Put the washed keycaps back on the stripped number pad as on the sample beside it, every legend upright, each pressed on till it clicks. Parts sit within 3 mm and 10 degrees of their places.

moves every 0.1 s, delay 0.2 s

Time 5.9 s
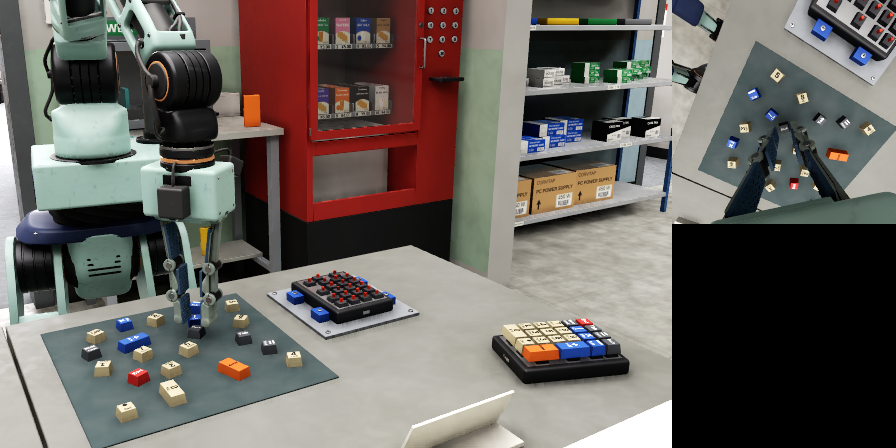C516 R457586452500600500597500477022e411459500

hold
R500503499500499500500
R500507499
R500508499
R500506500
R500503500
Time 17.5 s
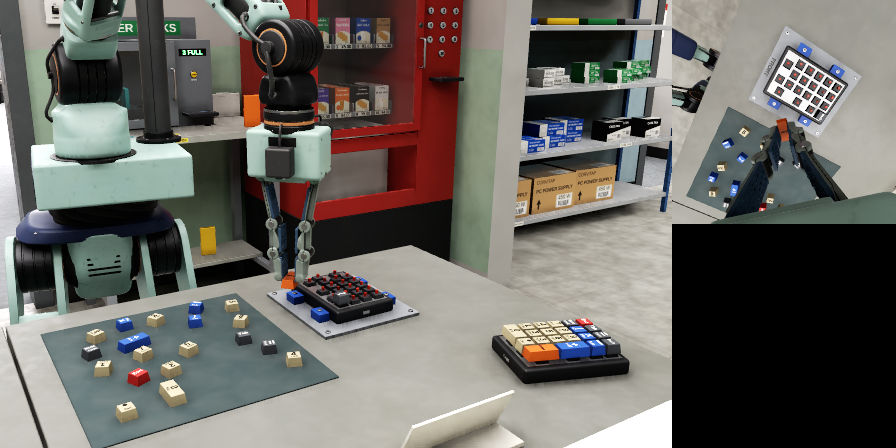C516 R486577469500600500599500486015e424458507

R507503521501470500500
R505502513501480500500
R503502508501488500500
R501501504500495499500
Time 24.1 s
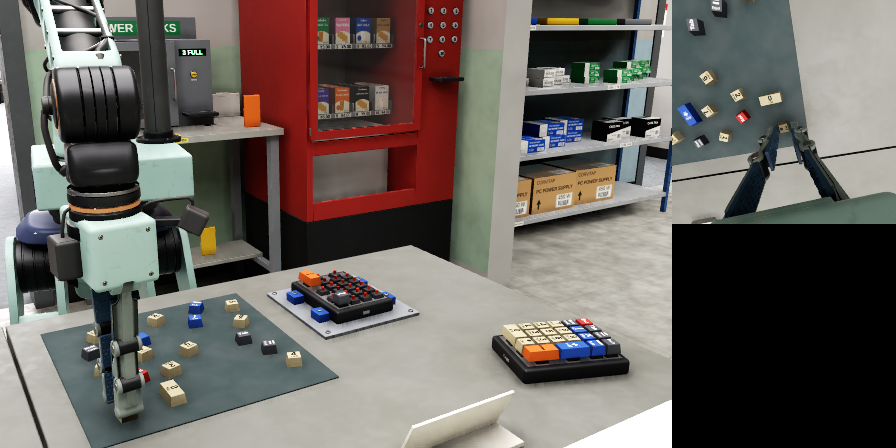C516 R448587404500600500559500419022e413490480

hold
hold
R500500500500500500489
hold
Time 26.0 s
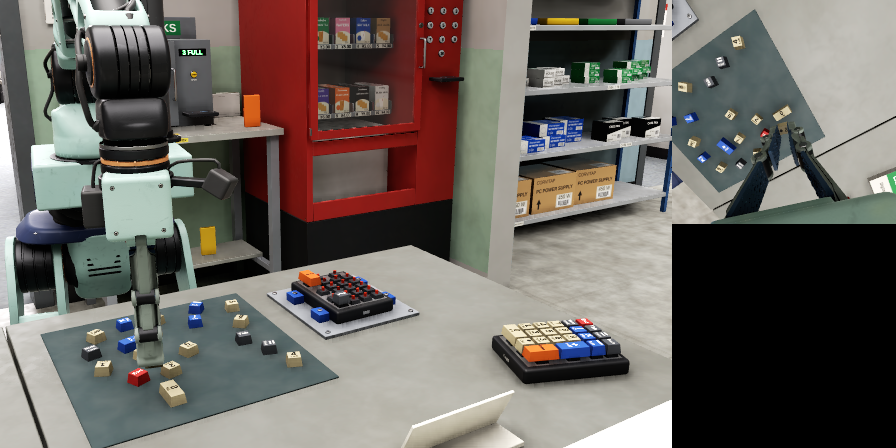C516 R454578415500600499520499402015e416478487

R522499536500542500500
R521499537500542500500
R521499538501542500500
R521500537501542500500e522488527
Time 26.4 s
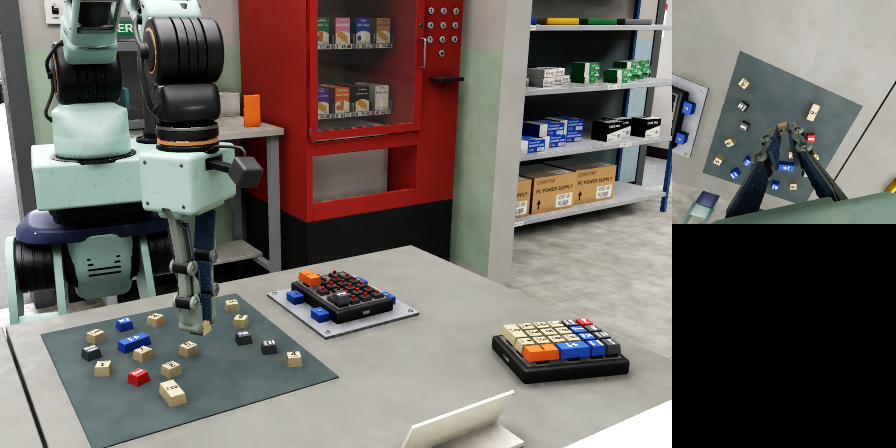C516 R463577432500600499458500409015e423467497

R522500537500542500500
R522499537500542500500
R522499537500542500500
R522500537501542500500
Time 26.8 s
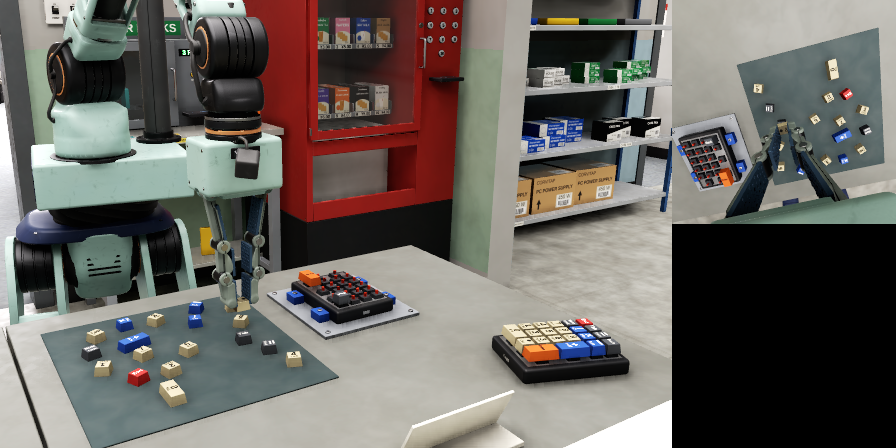C516 R473577448500600500412500452015e432461510

R522500537501542500500
R522500537500542500500
R521500536500541500500
R522501537500542500500
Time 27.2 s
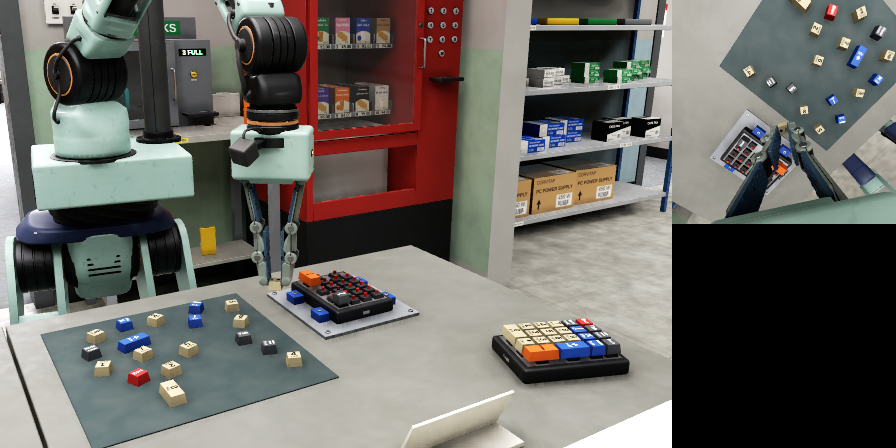C516 R482577465500600500401500514015e439458522

R521502536500541500500
R519503532500536499500
R515503525500528499500
R509503515500518500500
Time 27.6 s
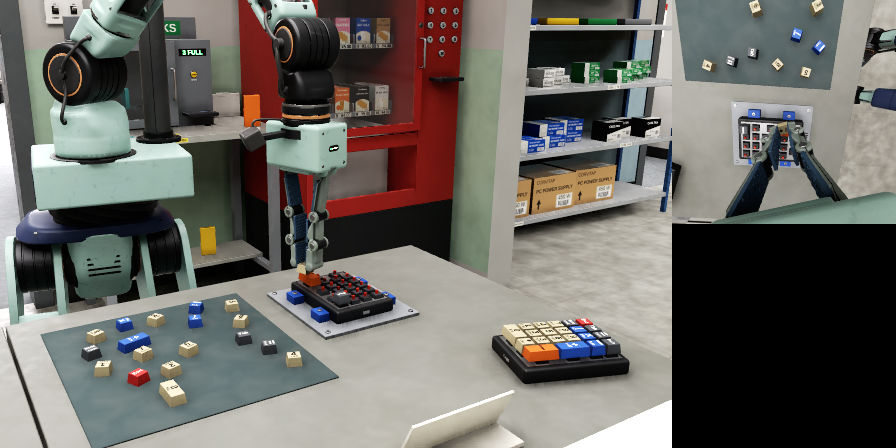C516 R491577481500600500427500569015e446457535

R505502509500511500500
R502501504
R501500502500502500500
R500500500
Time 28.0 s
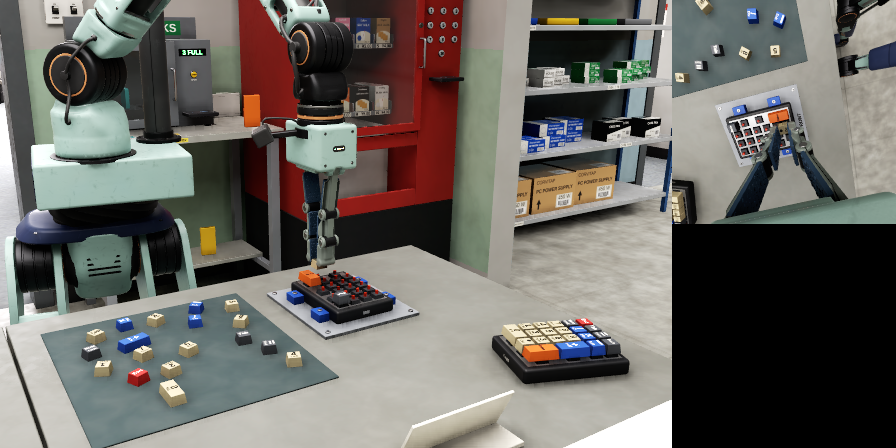C516 R495579487500600500447500585015e449457541

hold
hold
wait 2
R499504501500500500490
R497508502
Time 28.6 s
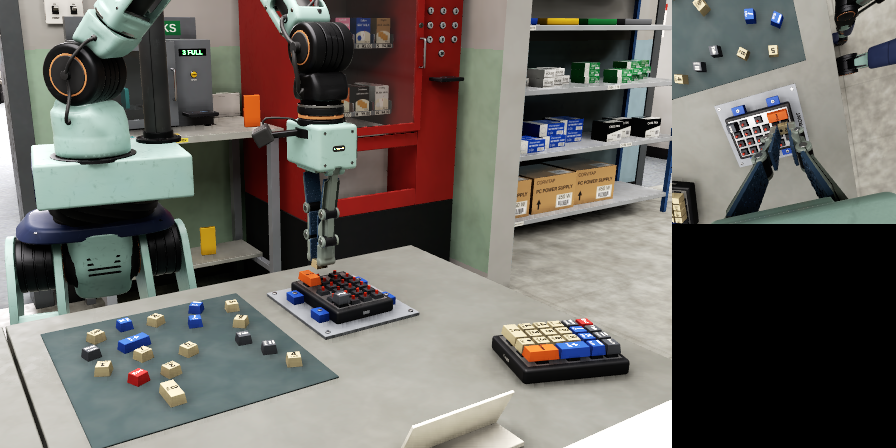C516 R495579487500600500448500585015e449457541

R498509502
R500507500
R500506500
R500506500
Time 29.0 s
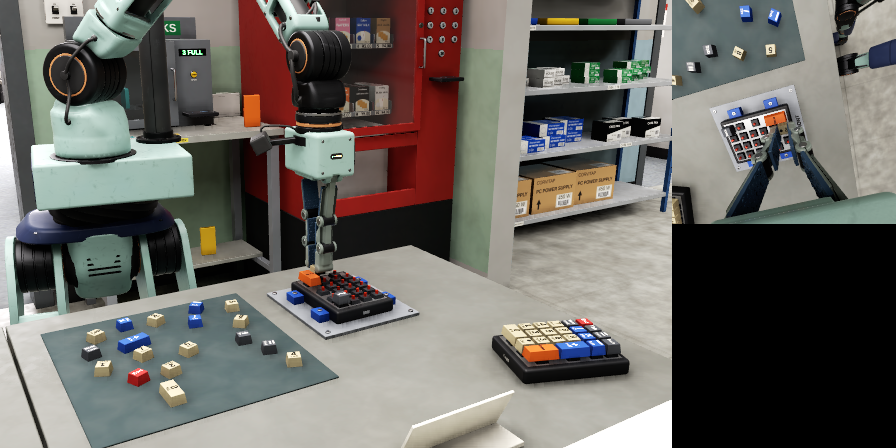C516 R494582488500600500448500585014e449458541

R499507500
R500509500
hold
hold
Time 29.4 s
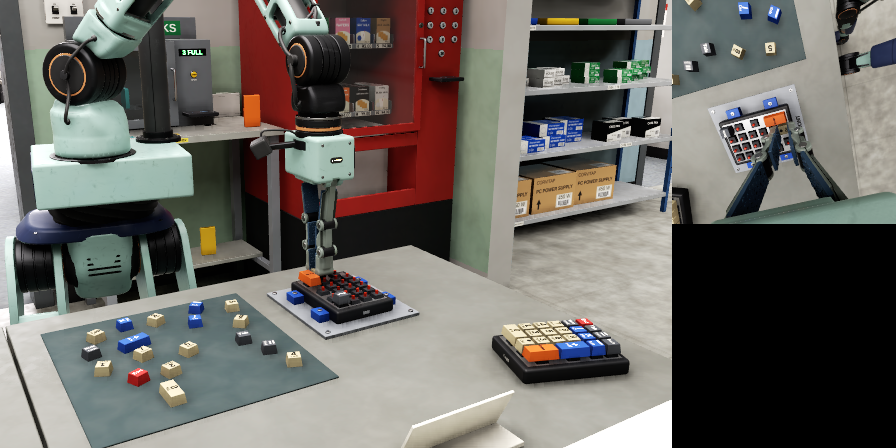C516 R494583488500600500448500585014e450459540

R499504499
R499500499
hold
R499499499
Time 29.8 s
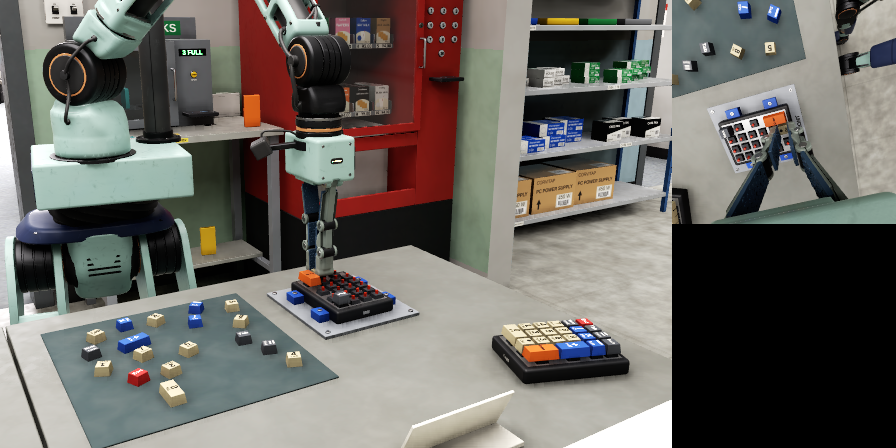C516 R494583488500600500448500585014e450459540

hold
hold
R499499499500500500510
R499499499500500500507
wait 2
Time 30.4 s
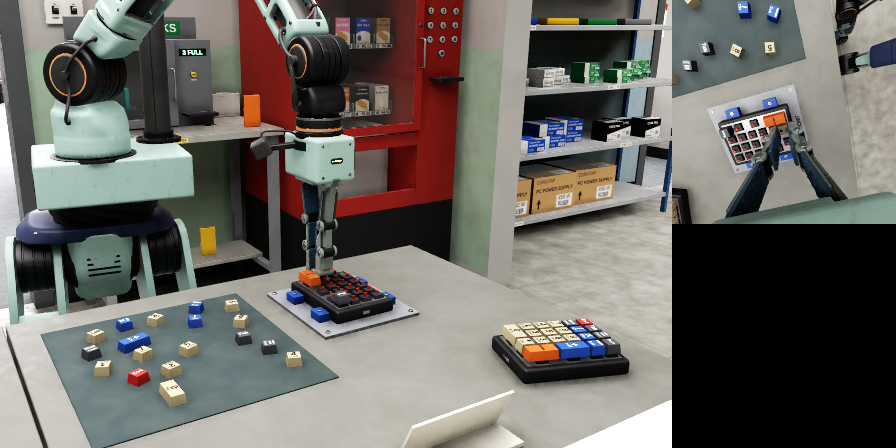C516 R494583488500600500448500585014e450458540

hold
hold
R501493501
R500487499500499500500
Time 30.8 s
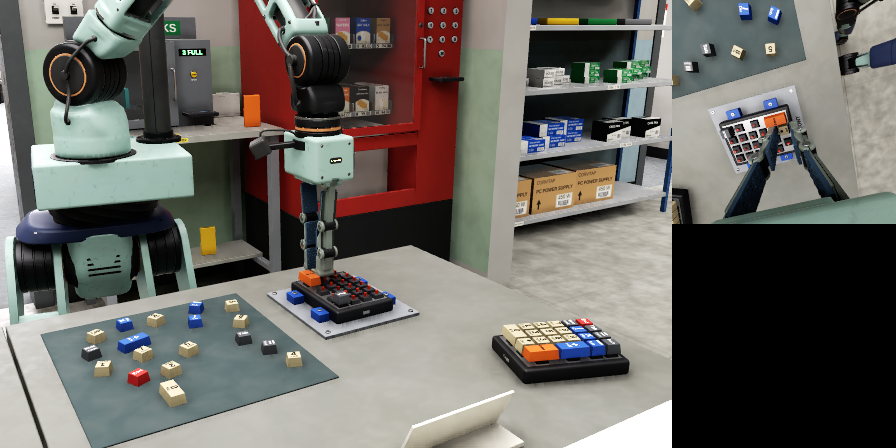C516 R494583488500600500448500585022e450458540

R496489492500495500500
R491495483500489500500
R486498473500483500500
R481498463500477501500
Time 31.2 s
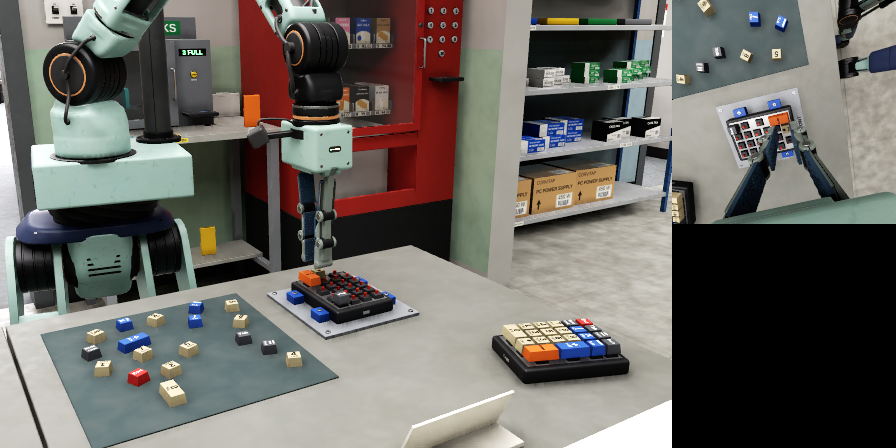C516 R493579486500600500445500583022e448457540

R478499457500473501500
R477500454500471500500
R477500454500471500500
R476500454500471500500
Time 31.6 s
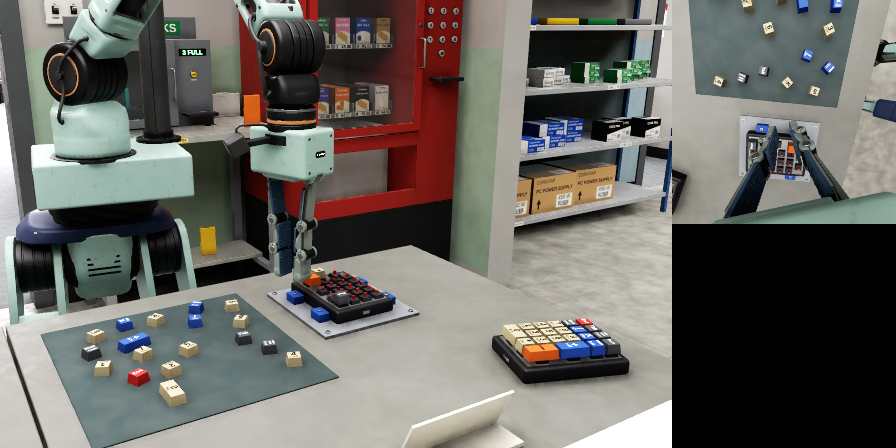C516 R486578471500600500421500561022e445458529

R476501453500470500500
R476500454500470500500
R476500453500470500500
R476501453500471500500
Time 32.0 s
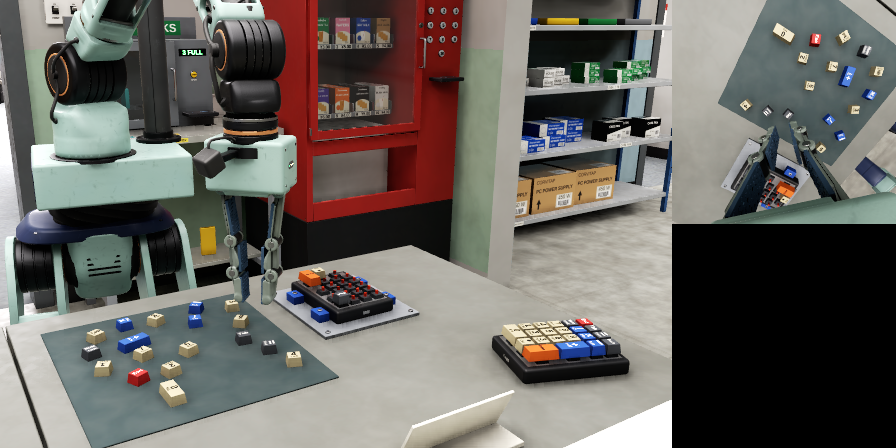C516 R474578448500600500401500515022e439462515

R476504453499471500500
R478507455499471500500e487524471
R481512462500475500500e490526474
R485517470500480500500
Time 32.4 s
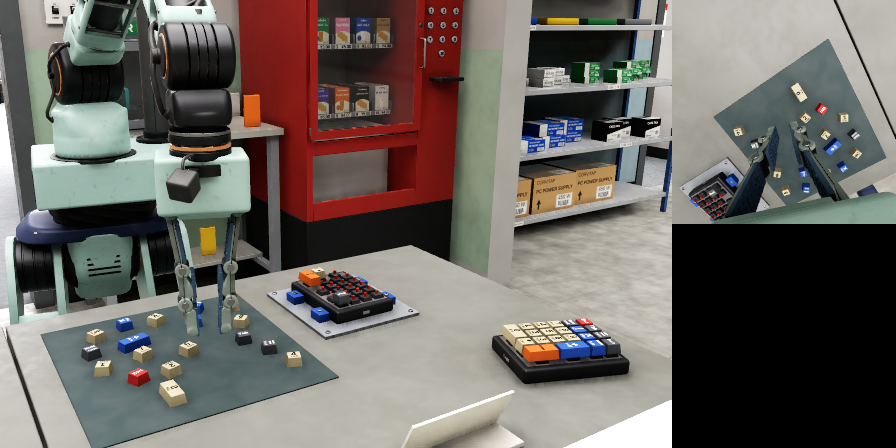C516 R464579427500600500405500470022e431470500

R490516480499487500500
R494511488499493500500
R498504495499497500500
hold
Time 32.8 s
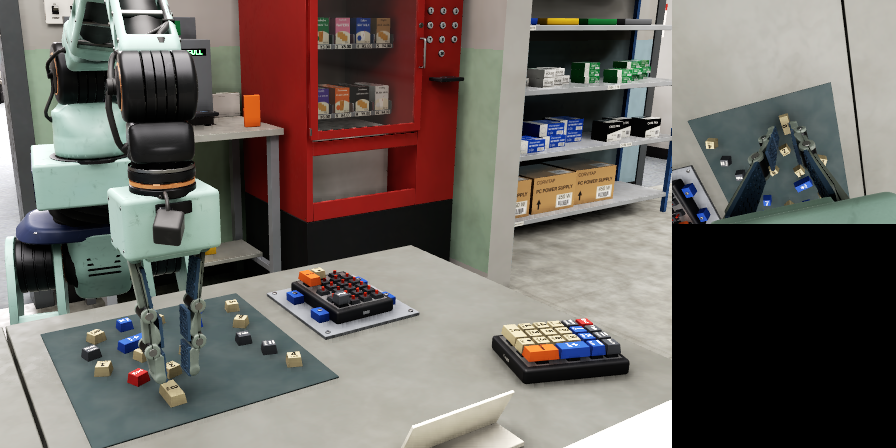C516 R458585415500600501416500446022e428481490

R500500501
hold
hold
hold
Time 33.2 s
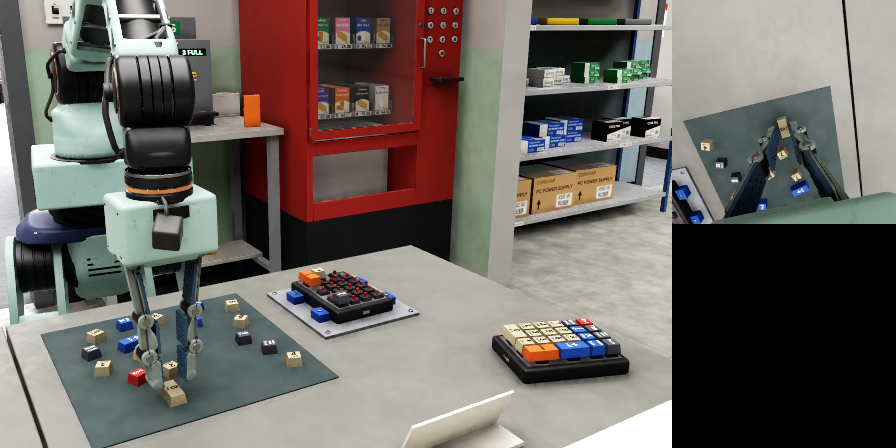C516 R458586414500600500416500445022e427482489

R500504500
R500507501
R500508501
R500506501
R500504501
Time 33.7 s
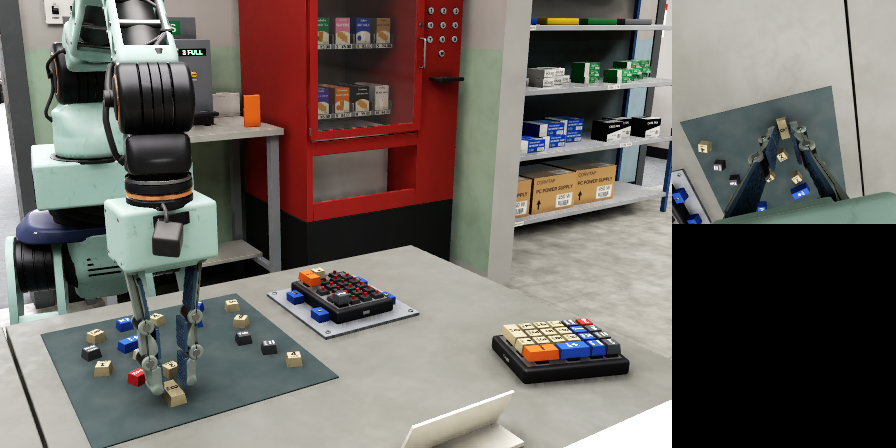C516 R458587414500600500416500445022e427483489

R500502500
R500501500
hold
R500500500500500500489
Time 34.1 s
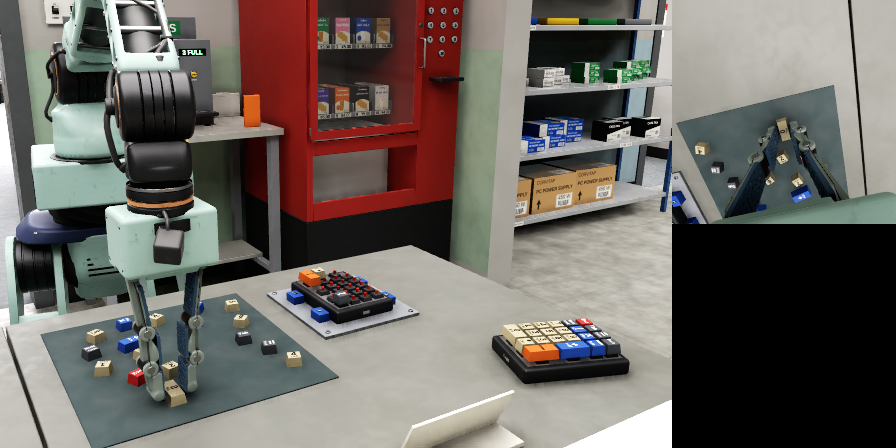C516 R458589415500600500416500445022e428483489

hold
hold
hold
hold
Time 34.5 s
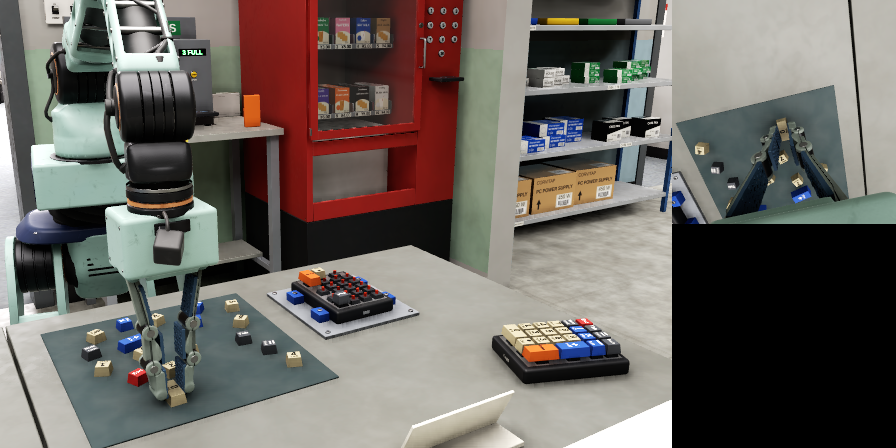C516 R458589415500600500416500445015e428483488

hold
R500494500
R500487501500501500500
R504483508500505500500
R510482518500510500500
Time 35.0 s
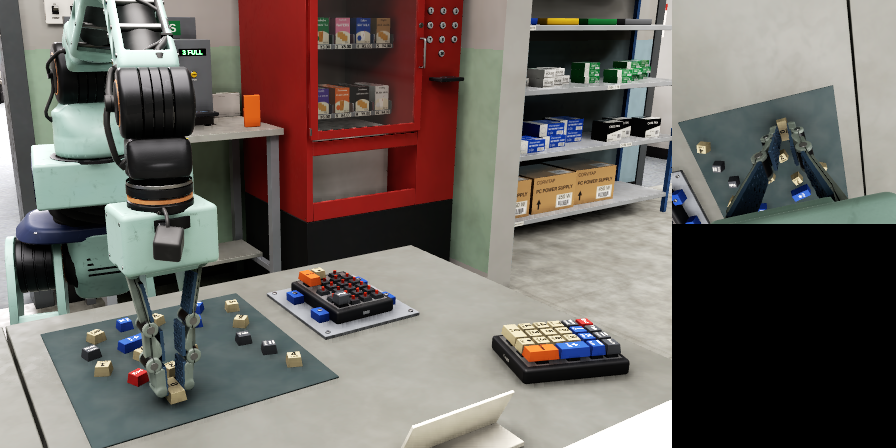C516 R458587414500600500416500445015e428483489

R517480529500517500500
R521481538500523500500
R524488543500527500500
R526495547501529500500
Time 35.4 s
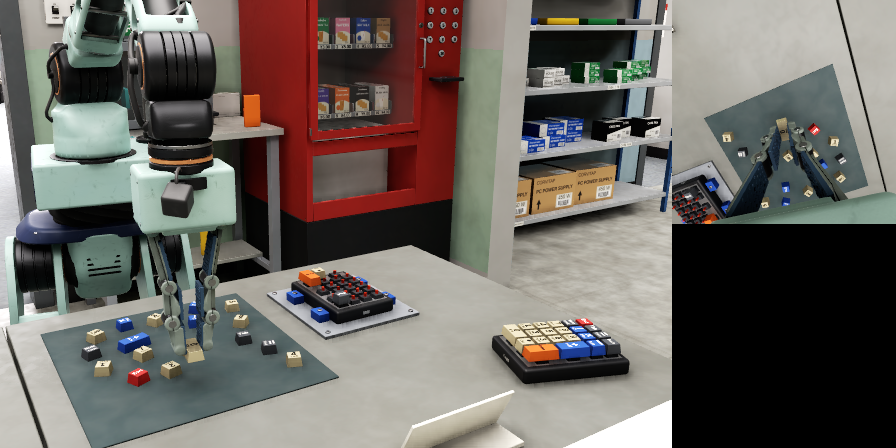C516 R463579424500600499407500463015e430474495

R528499549501530500500
R528500549500530500500
R528500548500529500500
R527500548501529500500
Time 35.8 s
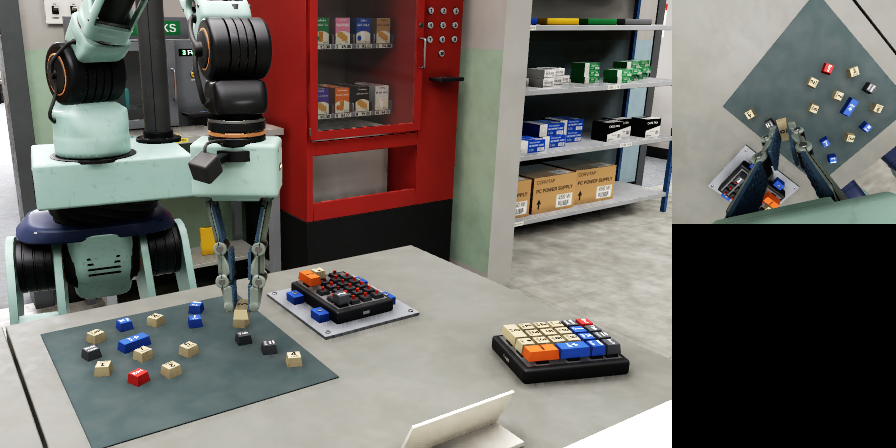C516 R474577445500600499400500507015e437464510

R528499548501530500500
R528500549500530500500
R527500548500529500500
R527501548501529499500
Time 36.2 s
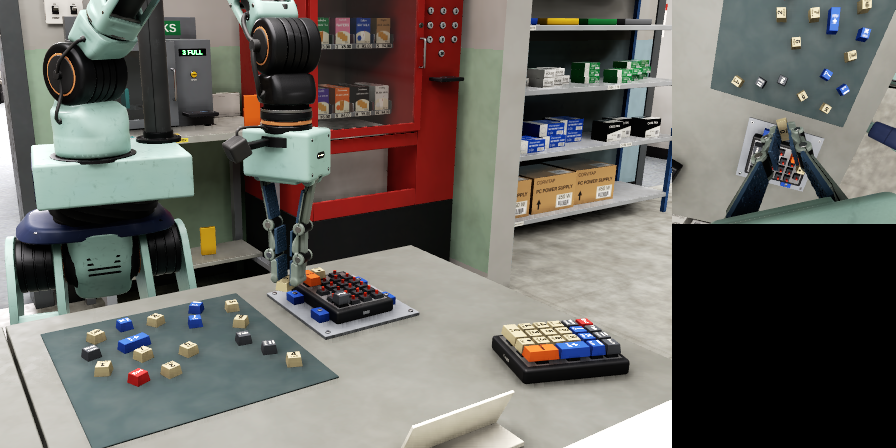C516 R486577467500600500413500549015e443459525

R523502541501525499500
R518504532500520500500
R513504521500513500500
R508503512500508500500
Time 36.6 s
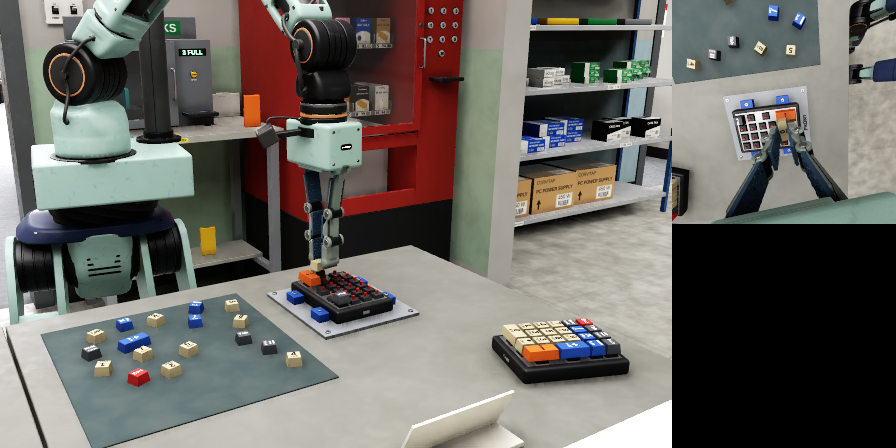C516 R497578486500600500439500579015e448458538

R503501505
hold
hold
hold
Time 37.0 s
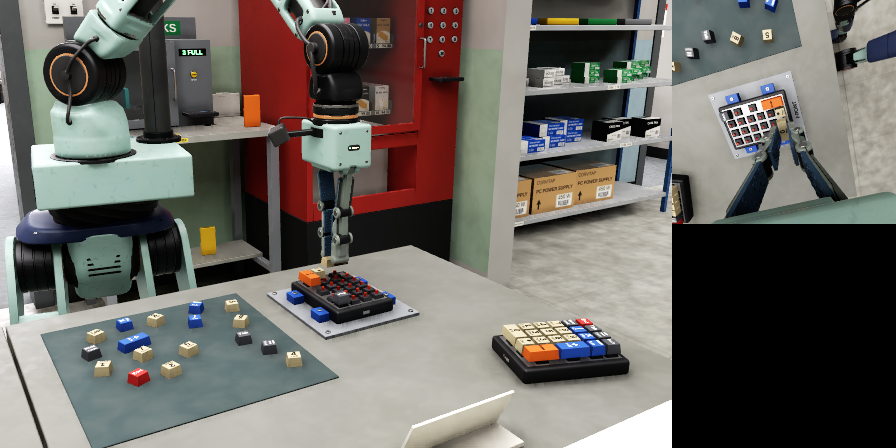C516 R500579491500600500448500585015e451458543

hold
R500504501500499500490
R500507502
R500508501
R501506500
R500506500
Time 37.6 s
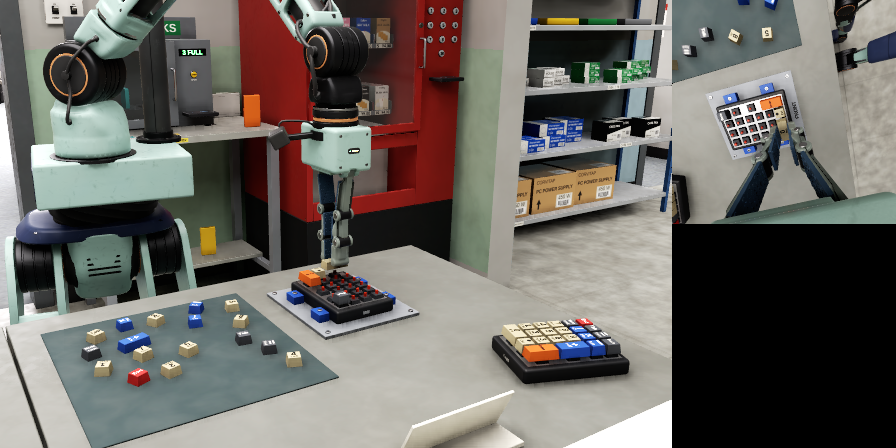C516 R500580491500600500447500585015e451459543

R500506500
R500507500
R500509500
R500509500
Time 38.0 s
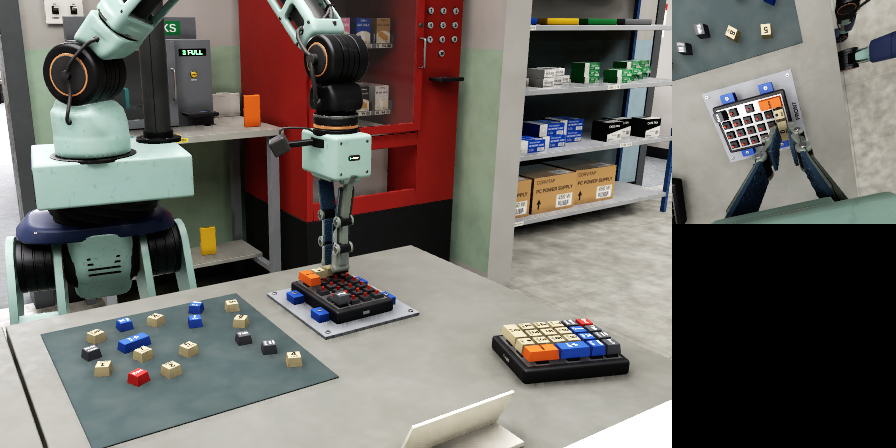C516 R500582491500600500447500585014e452460542

R500508500
R500504500
R500501500
R500500500
hold
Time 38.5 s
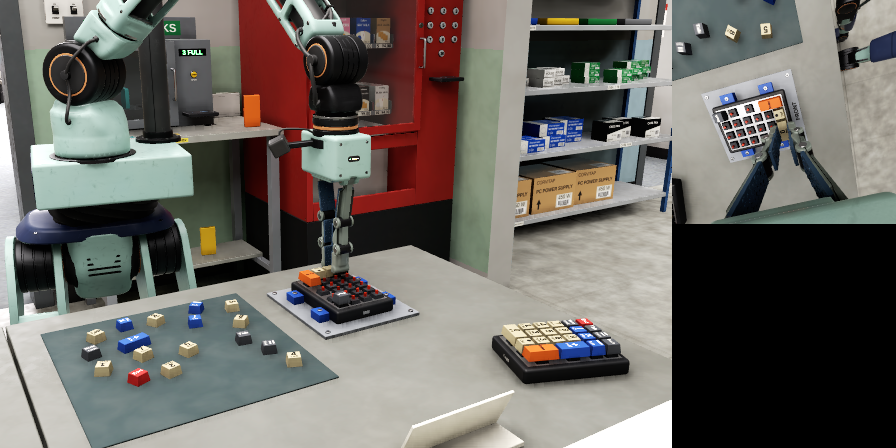C516 R500583491500600500447500585014e452460542

hold
R500500500500500500510
R500500500500500500507
hold
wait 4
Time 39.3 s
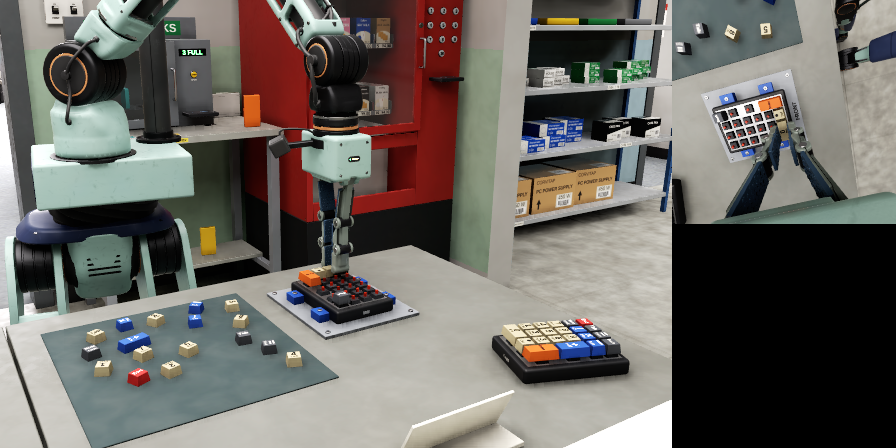C516 R500583491500600500447500585015e452460542

hold
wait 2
R500493500
R499487499500499500500
R493489493500496500500
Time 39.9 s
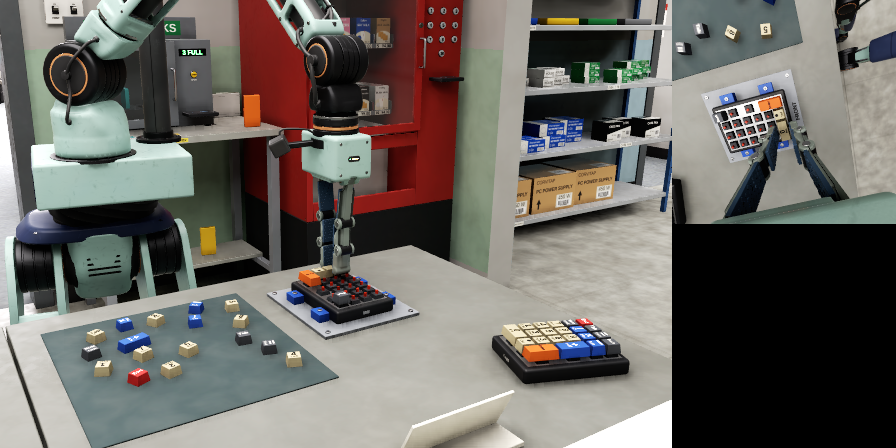C516 R500582491500600500447500585022e452460542

R485495485500493500500
R475497475500488500500
R467497468500484500500
R461499463500481500500
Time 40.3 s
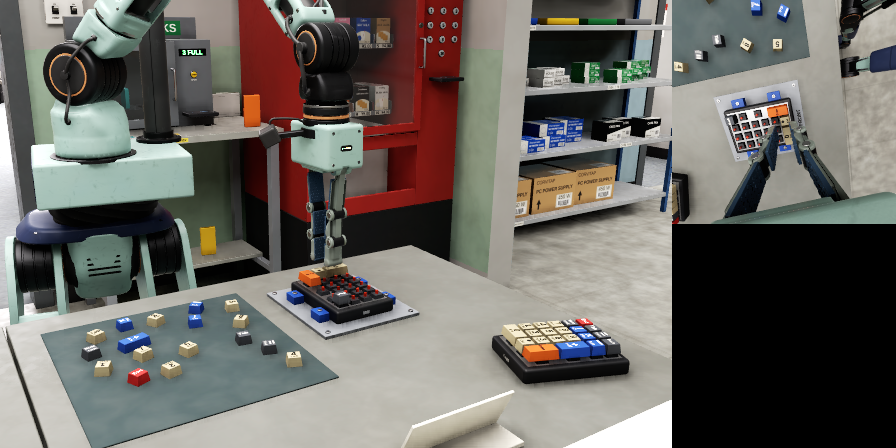C516 R495578487500600500440500580022e449457541

R458500460500480501500e484498475
R458500460500480501500e485500475
R458500459500479501500e483501473
R457500458500479500500e481502472
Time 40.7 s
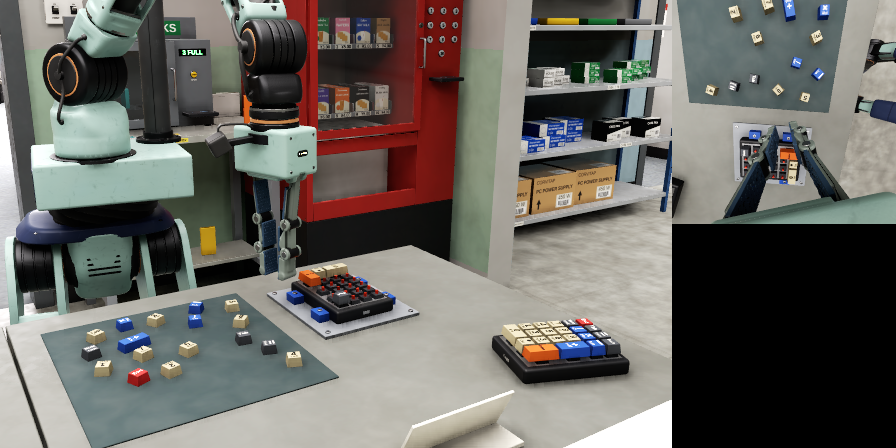C516 R478578470500600500420500560022e442455531

R458501460500480500500
R457500459500479501500
R458500460500479501500
R459502459500479500500
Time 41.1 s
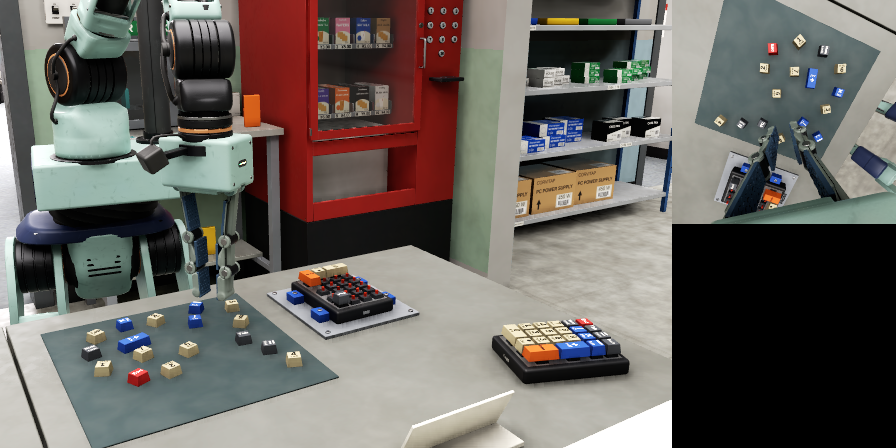C516 R460578452500600500405500532022e434456518

R460505461500480500500
R465512467500483500500
R472518473499486500500
R481517481499491500500
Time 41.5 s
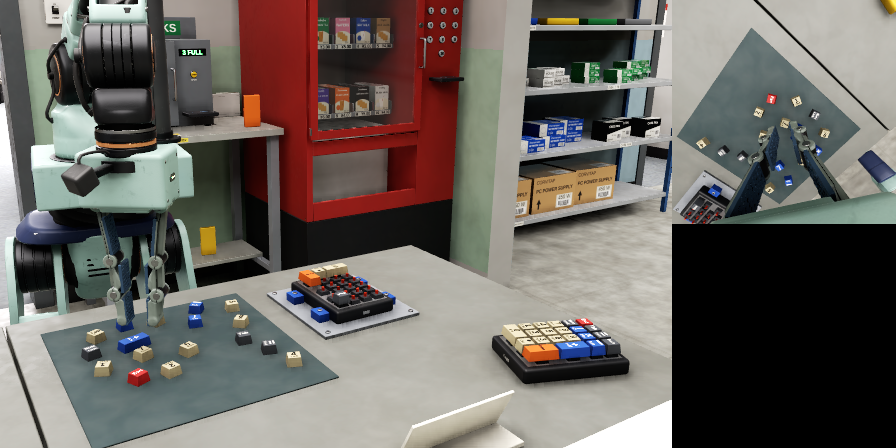C516 R442579434500600501400500501022e425460505

R489511489499495500500
R496505496
R499502499
hold
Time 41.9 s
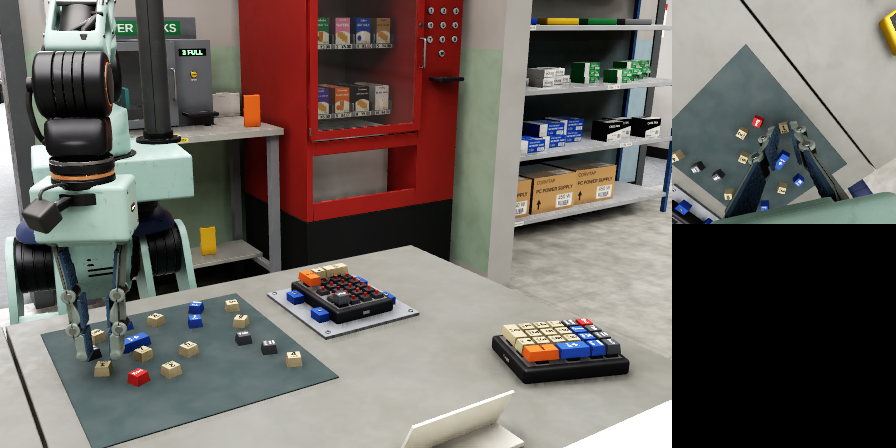C516 R435586427500600500401500489022e420466497

hold
hold
R501503500
R501507500500501500500
R501508500
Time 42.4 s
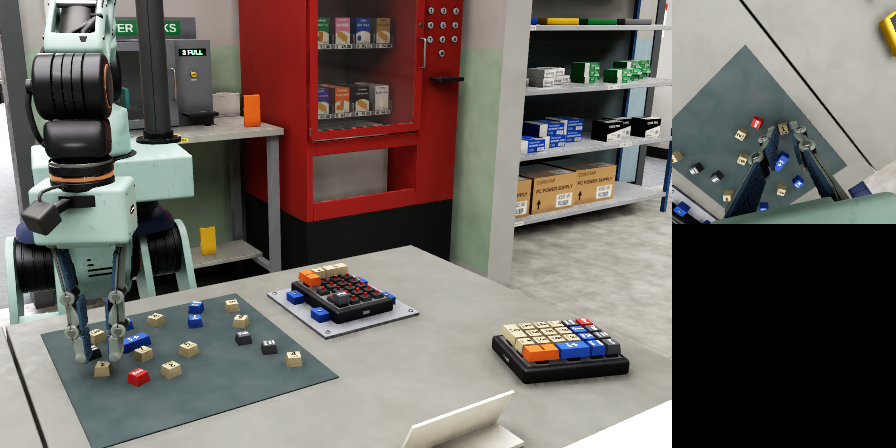C516 R435586427500600500401500489022e420466497

R501506500
R500504500
R500502500
hold
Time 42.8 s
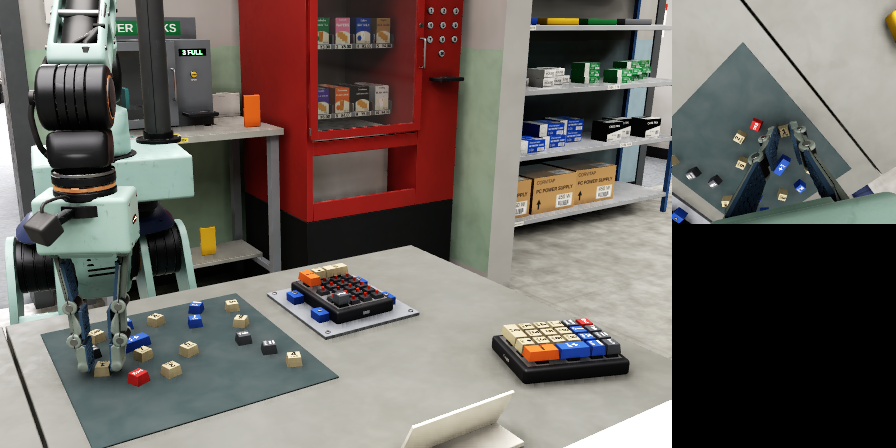C516 R435589427500600500401500490022e421467496

R500500500500500500489
hold
hold
hold
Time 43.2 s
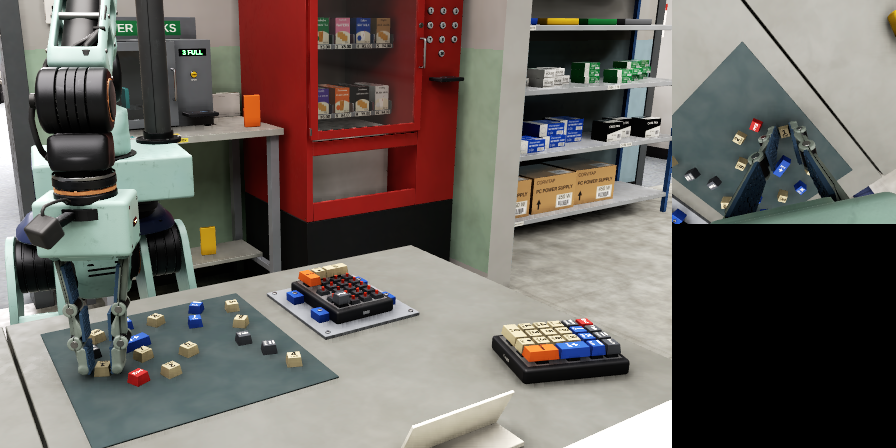C516 R436589427500600500401500490019e421468496

hold
hold
R500494500
R501487501
R508482507500499500500
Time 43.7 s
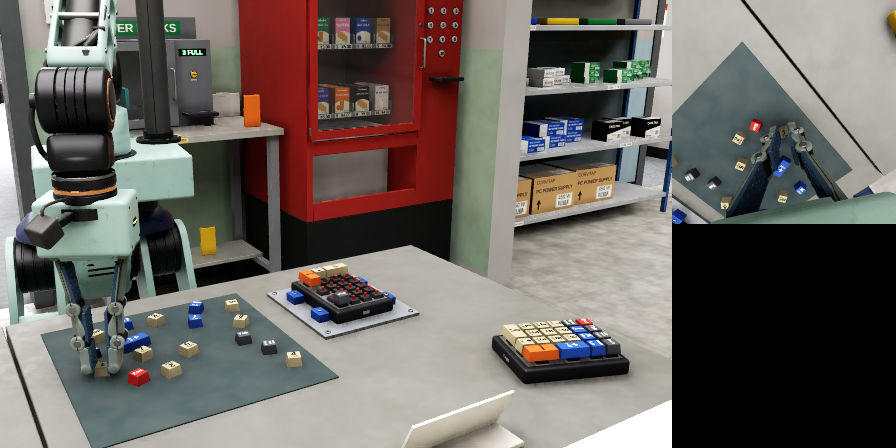C516 R435589427500600500401500490015e421468496

R516480514500497500500
R527480523500495501500
R535482530501494501500
R541489535501492500500
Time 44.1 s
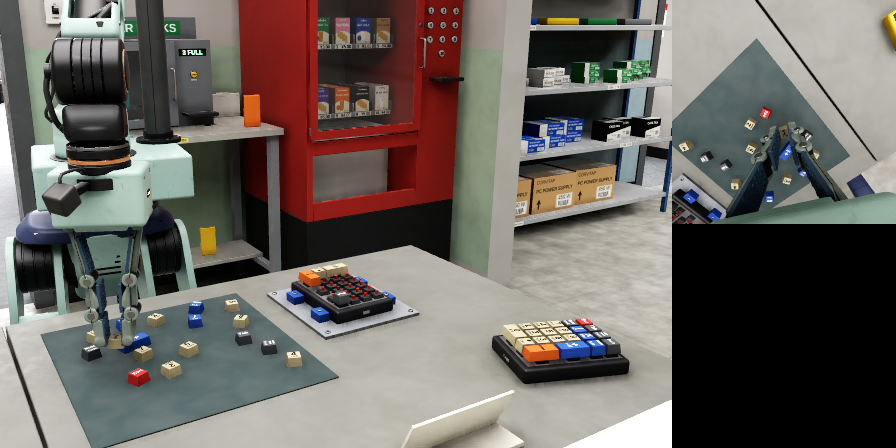C516 R440581431500600499401500487015e421463500

R544496537501492500500
R545500538500492500500
R545501539500492500500
R545500539501492499500
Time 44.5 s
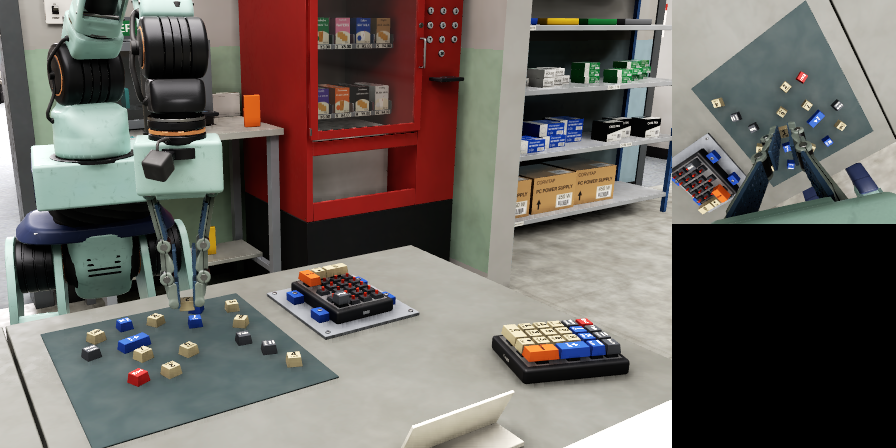C516 R458577447500600500403499476015e427457510

R545500538501491500500
R545500539501491500500
R546500539500492500500
R544500538500492499500
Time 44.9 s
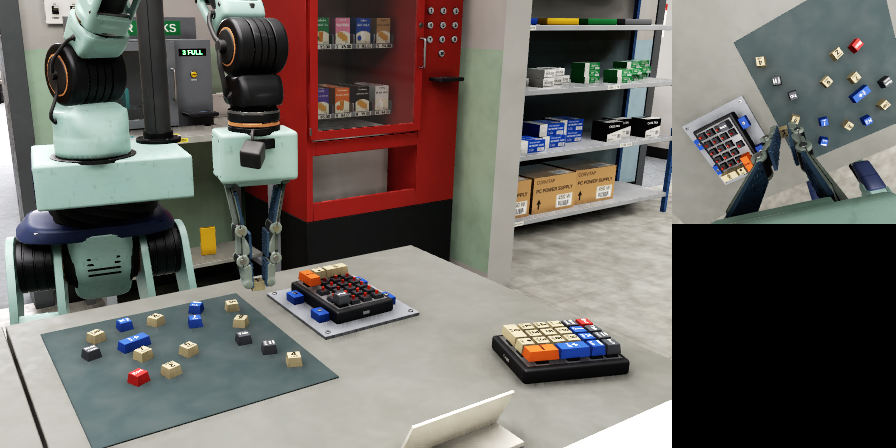C516 R478577464500600500407500463015e433456519

R543502538500492499500
R537503532500493499500e518506515
R530504525500494500500e516507512
R521504517500496500500
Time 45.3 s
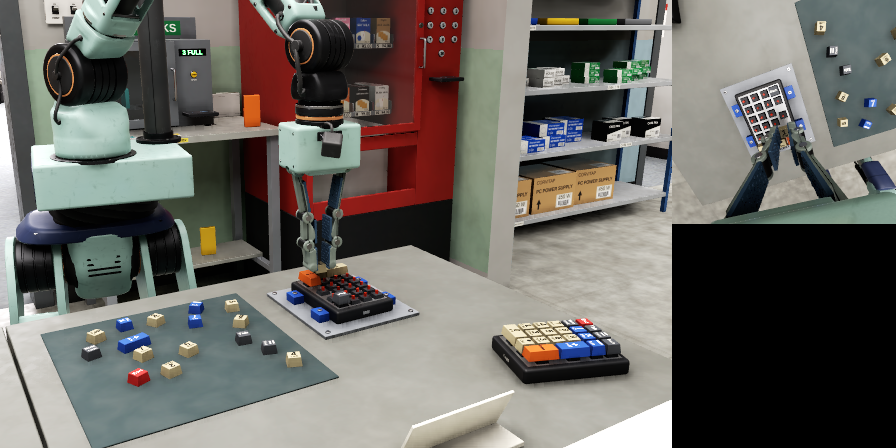C516 R497578481500600500412500452015e441457526

R512503510
R505501504501499499500
hold
R499500500
